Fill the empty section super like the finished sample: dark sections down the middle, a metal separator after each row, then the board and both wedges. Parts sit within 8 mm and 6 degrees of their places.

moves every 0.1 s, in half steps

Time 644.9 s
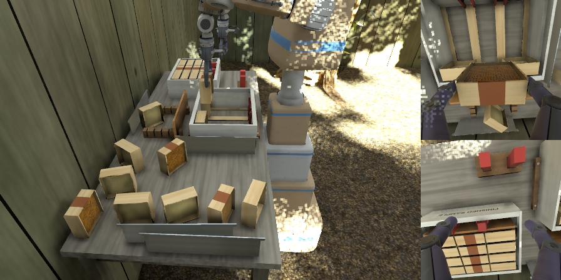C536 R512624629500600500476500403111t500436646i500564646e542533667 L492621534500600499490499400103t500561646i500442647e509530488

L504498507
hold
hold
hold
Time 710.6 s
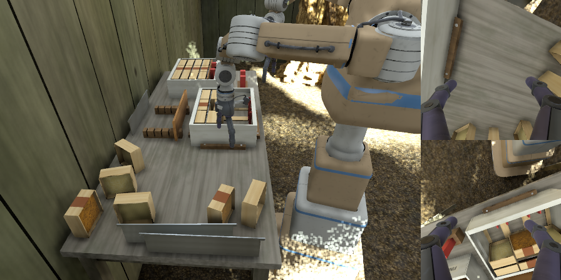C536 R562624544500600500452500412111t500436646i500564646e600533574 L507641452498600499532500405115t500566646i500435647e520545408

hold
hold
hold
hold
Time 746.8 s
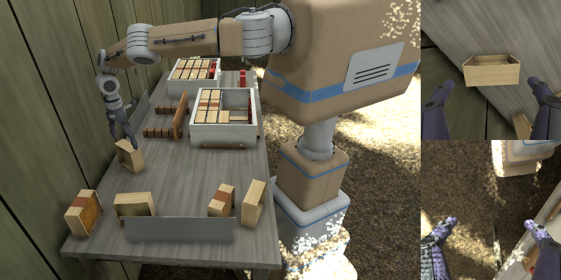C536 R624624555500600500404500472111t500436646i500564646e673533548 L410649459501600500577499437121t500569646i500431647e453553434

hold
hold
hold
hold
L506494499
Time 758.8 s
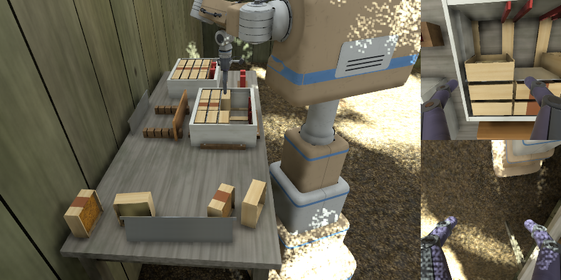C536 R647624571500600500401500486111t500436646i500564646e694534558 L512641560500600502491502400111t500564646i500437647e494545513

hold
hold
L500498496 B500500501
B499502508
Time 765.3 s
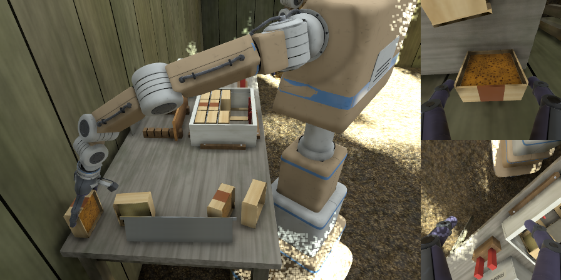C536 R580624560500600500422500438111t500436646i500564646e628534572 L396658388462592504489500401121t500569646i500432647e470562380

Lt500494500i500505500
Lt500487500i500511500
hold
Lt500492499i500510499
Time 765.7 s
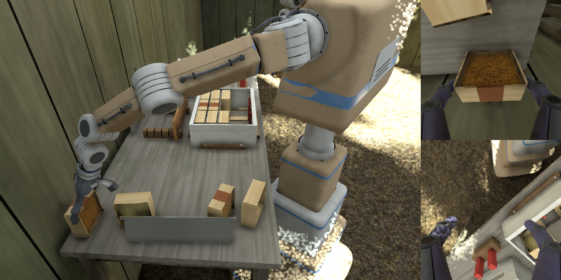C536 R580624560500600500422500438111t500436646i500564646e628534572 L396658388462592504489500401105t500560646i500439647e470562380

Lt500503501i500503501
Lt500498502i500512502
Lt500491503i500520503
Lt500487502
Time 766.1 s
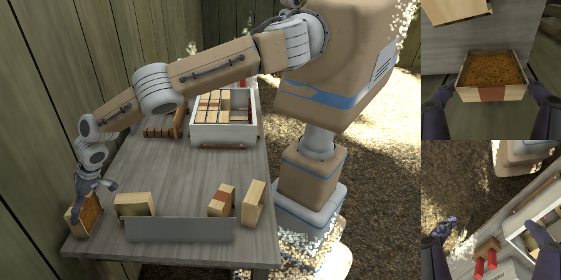C536 R580624560500600500422500438111t500436646i500564646e628534572 L396658388462592504489500401105t500562647i500441647e470562380

L504492498t500483501i500521501
L504468500
L504436500
L504406503t500486501i500522501
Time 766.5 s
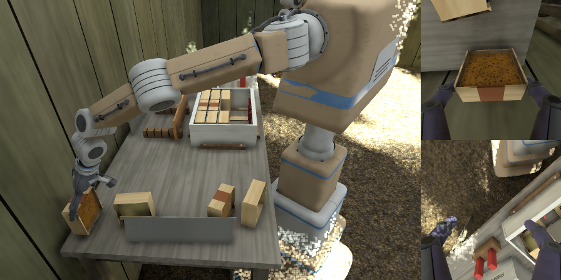C536 R580624560500600500422500438111t500436646i500564646e628534572 L396652388462592504489500401103t500560647i500441647e470557376

L505392502
L504384500
L504388500
L503408501
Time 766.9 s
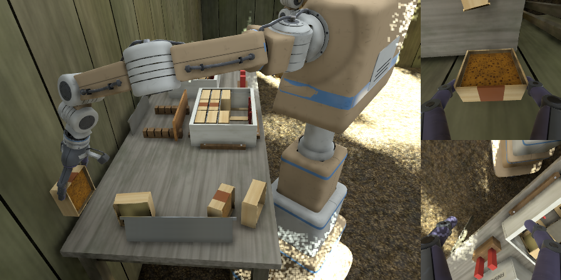C536 R580624560500600500421500438111t500436646i500564646e628534572 L396629388462592504489500401103t500560647i500441647e472545368

L503432501
L503460501
hold
hold
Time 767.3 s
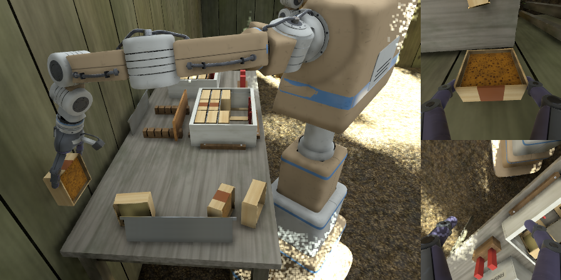C536 R580624560500600500422500438111t500436646i500564646e628534572 L396621388462592504489500401103t500560647i500441647e473542367

hold
B500497498
B501488492
B502474483
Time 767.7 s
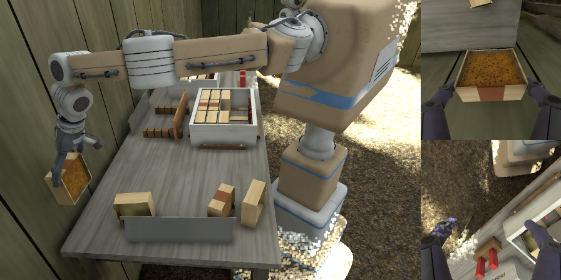C536 R582624561500600500421500439111t500436646i500564646e631534573 L396621391463593505488500401103t500560647i500441647e473542370

B503462475
B503451469
B503444464
B503438460
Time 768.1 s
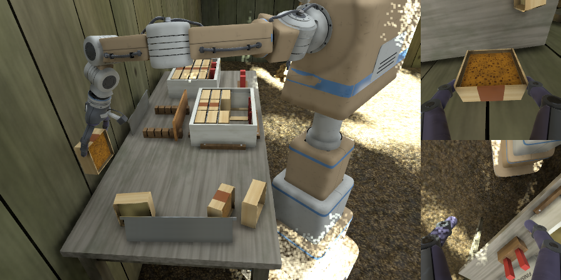C536 R602624575500600500416500445111t500436646i500564646e656534585 L404621419463593507481500402103t500560647i500441647e480541396

B503439460
B503441462
B503445464
B502455470
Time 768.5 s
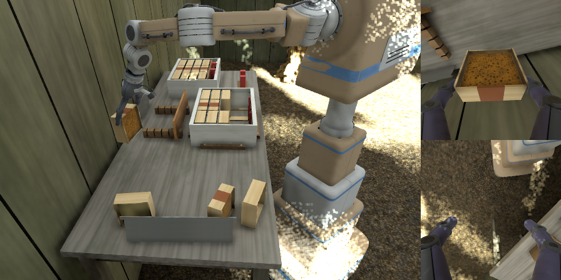C536 R638624594500600500410500456111t500436646i500564646e687534595 L421620465464592512469500405103t500560647i500441647e491542428

B502465476
B501478486
hold
hold
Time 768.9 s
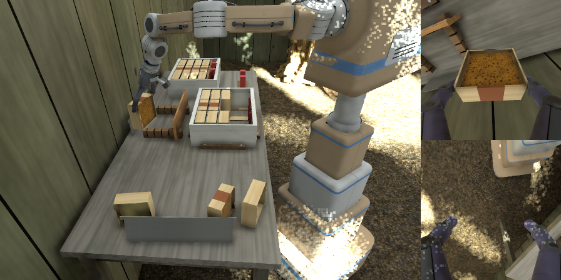C536 R652624600499600500408499460111t500436646i500564646e700534599 L430620481464592513464500407103t500560647i500441647e497542441

hold
hold
hold
L512492505
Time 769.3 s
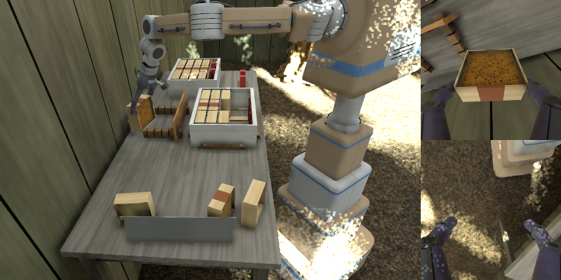C536 R651624599500600500408500460111t500436646i500564646e700534599 L429621480465593513464500407103t500560647i500441647e497542441

L528494514500498500500
L549496523500496500500
L572496536501494502500
L590496549501492502500
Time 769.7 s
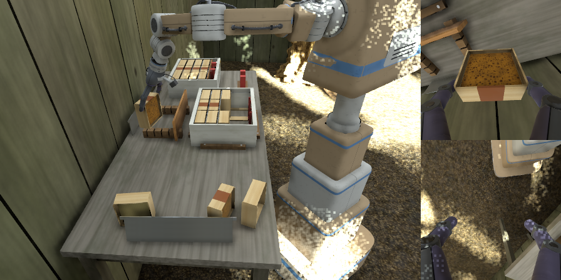C536 R651624599500600500408500460111t500436646i500564646e700534599 L438621485464592513467500406103t500560647i500441647e498542437

L598496554500492500500
L598496554500492500500
L598496554500492500500e494488540
L595498553499492498500e495482553
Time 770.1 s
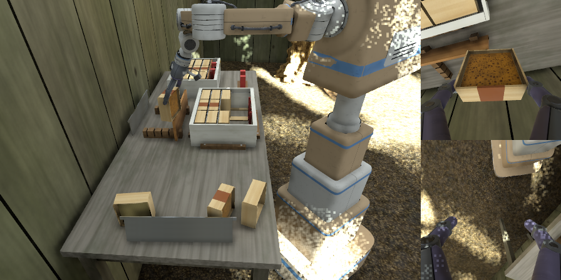C536 R651624599500600500408500460111t500436646i500564646e700534599 L458621497462592510473499404103t500560647i500441647e497541440

L595498553501492497500
L597498552501492497500e498482572
L598496554500492500500e504468591
L598496554500492500500e513460602
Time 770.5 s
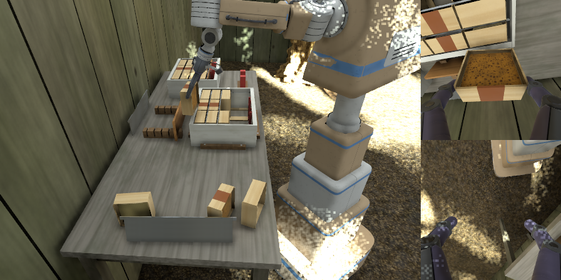C536 R651624599500600500408500460111t500436646i500564646e700534599 L478621509461592508478500402103t500560647i500441647e497536456

L594498551500490500500e523458604
L596498550499490498500e534462612
L596496550499492498500e545466612
L594496551502492499500e556470606
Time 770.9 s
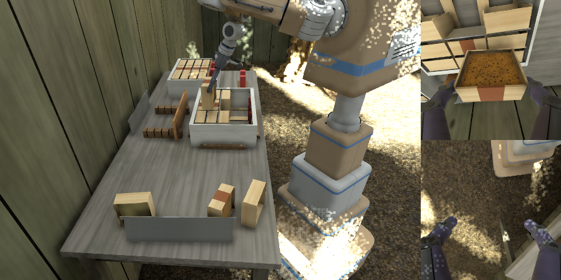C536 R651624599500600500408500460111t500436646i500564646e700534599 L498621520460592505485499401103t500560647i500441647e504528479

L596498550502492499500e565476603
L590498549500492500500e567486593
L571496539500492500500e559490570
L554498528e547488549
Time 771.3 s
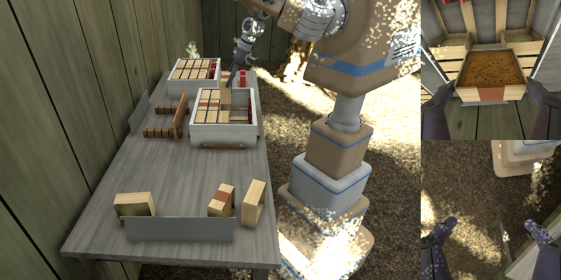C536 R651624599500600500408500460111t500436646i500564646e700534599 L516621531459591503491499400103t500560647i500441647e518523498

L529498511e528492526
hold
hold
hold
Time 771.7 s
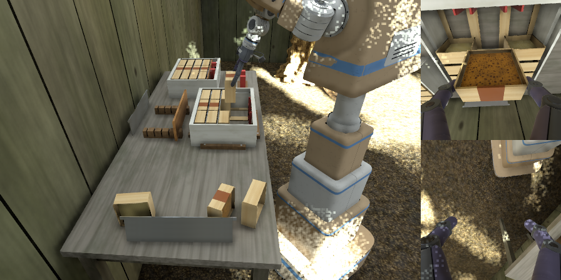C536 R651624599500600500408500460111t500436646i500564646e700534599 L520621533460591503491499400103t500560647i500441647e521522501

hold
hold
L499498498
L496498497
hold
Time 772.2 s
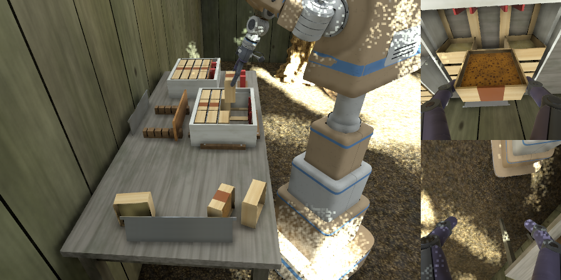C536 R651624599500600500408500460111t500436646i500564646e700534599 L520621533460591503491500400103t500560647i500441647e521522501

hold
hold
L500510496
L500524496500498500500
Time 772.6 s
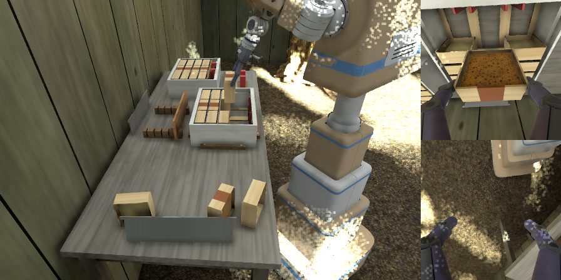C536 R651624599500600500408500460111t500436646i500564646e700534599 L519622533460591503491500400103t500560647i500441647e521523501

L501526497
L501522497
L502526495
L500530496
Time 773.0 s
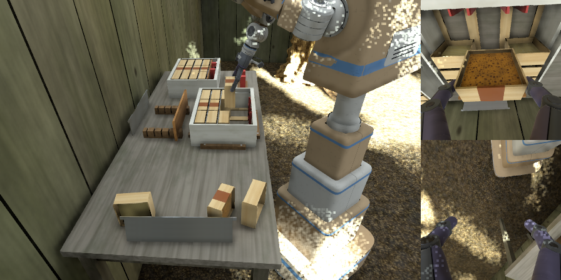C536 R651624599500600500408500460111t500436646i500564646e700534599 L519628533460591503492499400103t500560647i500441647e521528503

L501540497
L501552497
L501562497
L501568497e497564506
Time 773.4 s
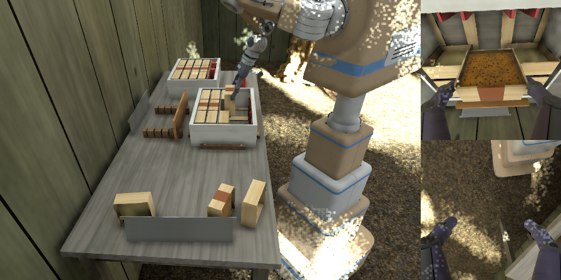C536 R651624599500600500408500460111t500436646i500564646e700534599 L519639533460591502492499400103t500560647i500441647e521537506

L501570497
L500570496i500523501e498568501
L501556497e498560496
L501538497e500546496
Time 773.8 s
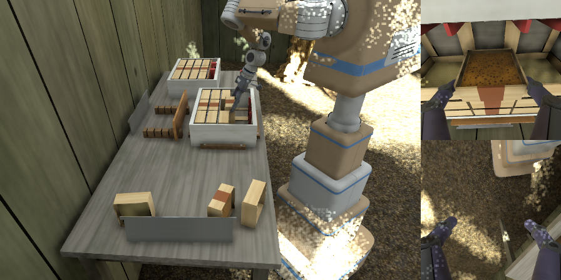C536 R651624599500600500408500460111t500436646i500564646e700534599 L519654533460592502492499400103t500560647i500441647e521551506

L500520496e498522496
L501504497
hold
L499498498502500499500
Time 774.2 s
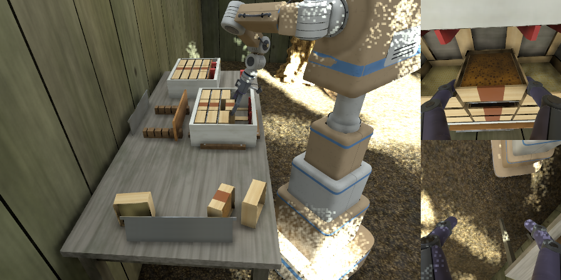C536 R651624599500600500408500460111t500436646i500564646e700534599 L519657533460591503492499400103t500560647i500441647e521554506

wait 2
Lt500490501i500518501
Lt500497501i500506501
Lt500501500i500499500
Lt500503500i500497500
Lt500503500i500496500
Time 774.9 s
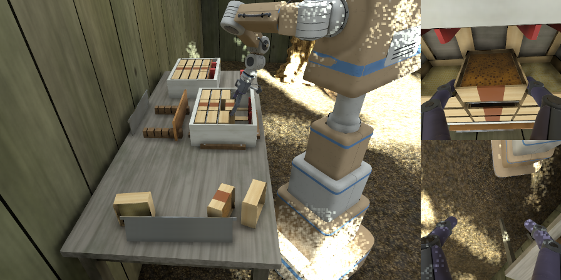C536 R651624599500600500408500460111t500436646i500564646e700534599 L519657533460592503492500400107t500562647i500439647e521554506

hold
Lt500502500
Li500499500
L501494497
L501480497
L501462497i500499500
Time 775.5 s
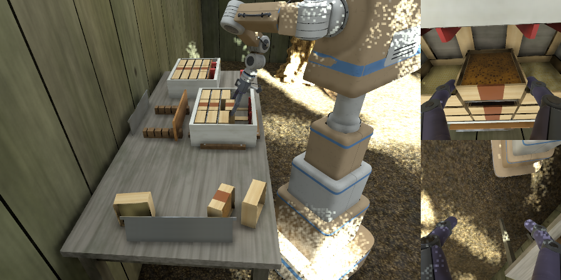C536 R651624599500600500408500460111t500436646i500564646e700534599 L519656533460592503492500400113t500566647i500436647e520553506

L501444497
L500436496
L501446497
L501462497
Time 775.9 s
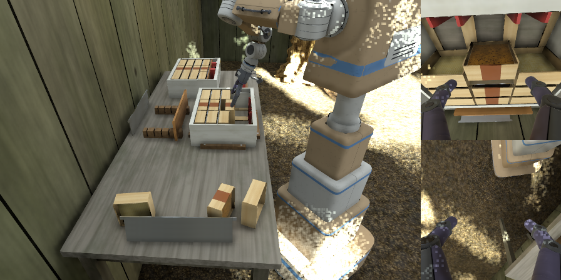C536 R651624599500600500408500460111t500436646i500564646e700534599 L519644533460592504492500400114t500566647i500435647e518545504

L501478497
hold
hold
hold
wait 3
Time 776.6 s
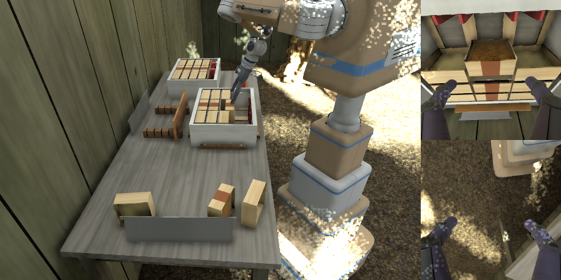C536 R651624599500600500408500460111t500436646i500564646e700534599 L519641533460592503492500400114t500566647i500435647e518543504

hold
B500500503
B502500511
B504500524
B506500537
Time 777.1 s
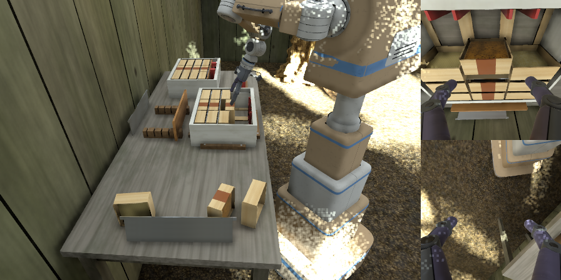C536 R647624601500600500410500457111t500436646i500564646e696534602 L518641529460592502496500400114t500566647i500435647e517543500

B508501548
B510501558
B511501566
B512502573
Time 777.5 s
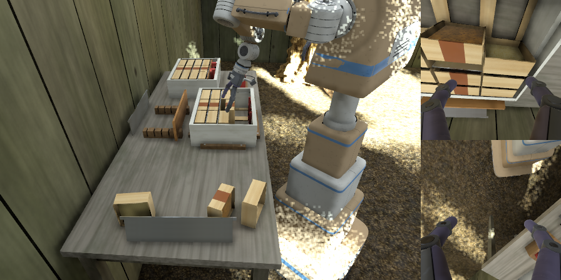C536 R628624604500600500417500445111t500436646i500564646e673534614 L510641516460592496510500400114t500566647i500435647e513543484

B513502575
B513502577
B513501577
L503498496 B513501575
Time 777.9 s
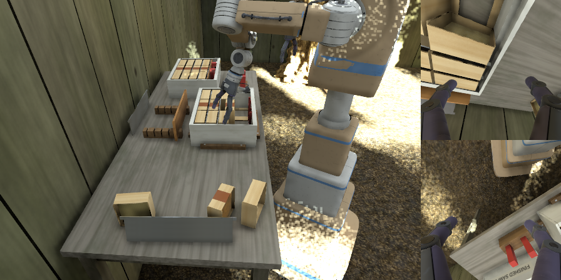C536 R594624604500600500433500425111t500436646i500564646e639534624 L502641488462592486535500406114t500566647i500435647e513543461

B511501567
B510502559
B509501552
B507501541
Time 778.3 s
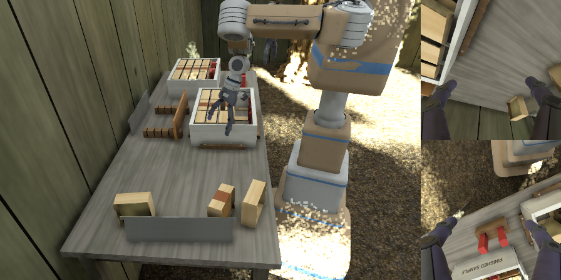C536 R570624599500600500448500415111t500436646i500564646e611534627 L501641468466592480551500414114t500566647i500435647e516543444

B505501529
B502500515
hold
hold
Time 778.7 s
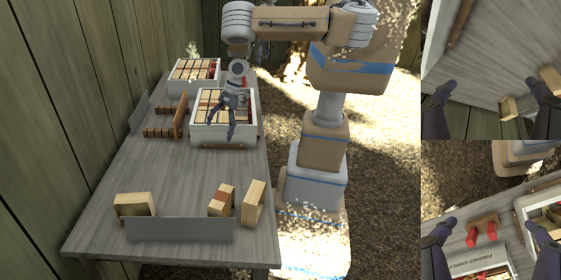C536 R563624596500600500453500412111t500436646i500564646e602534626 L501642462467592478556500417114t500566647i500435647e518543438

hold
hold
hold
hold
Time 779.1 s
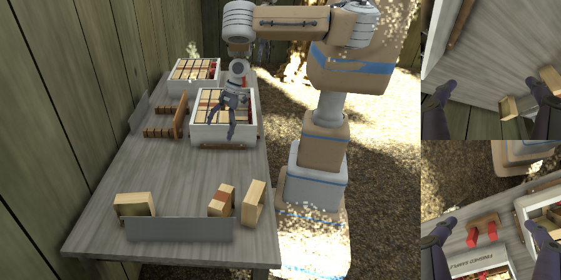C536 R563624596500600500453500412111t500436646i500564646e602534626 L501641462467592478556500417114t500566647i500435647e518543438

hold
L494498476499504498500t500494500i500505500
L485498451496510497500t500488500i500511500
L476498427495514496500
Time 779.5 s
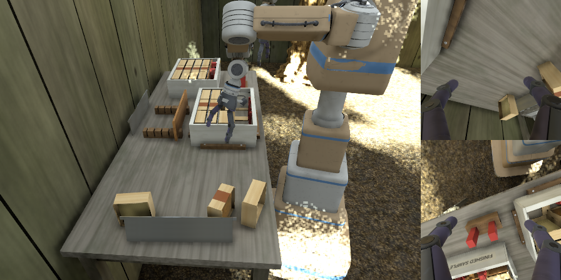C536 R563624597500600500453500412111t500436646i500564646e602534626 L500642457467592477553498415104t500560647i500439647e518543434

L469496414494516494500t500492499i500510499
L467496406492518493500t500496499i500510499
L468498408492518493500t500497500i500511500
L467498406492518493500t500495500i500512500e518504415
